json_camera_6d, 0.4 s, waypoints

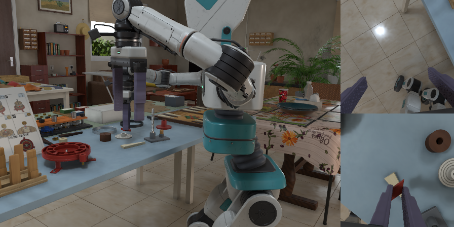R -196 59 1370, -3 98 19, 7 -19 98, 19. L -112 -7 810, -2 98 20, -51 -18 84, 128. Base. Camera 427, 3 -98 -20
{"right": {"position": [-0.196, 0.059, 1.370], "rotation": [-0.997, -0.043, 0.059, 0.066, -0.187, 0.980], "gripper": 0.019}, "left": {"position": [-0.112, -0.007, 0.810], "rotation": [-0.860, 0.082, -0.504, -0.510, -0.184, 0.840], "gripper": 0.128}, "base": [0.000, 0.000, 0.000]}

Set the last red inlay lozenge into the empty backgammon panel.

{"right": {"position": [-0.149, 0.033, 1.509], "rotation": [-0.998, -0.008, -0.060, -0.057, -0.196, 0.979], "gripper": 0.010}, "left": {"position": [-0.112, -0.008, 0.810], "rotation": [-0.860, 0.081, -0.504, -0.510, -0.183, 0.840], "gripper": 0.128}, "base": [0.000, 0.000, 0.000]}
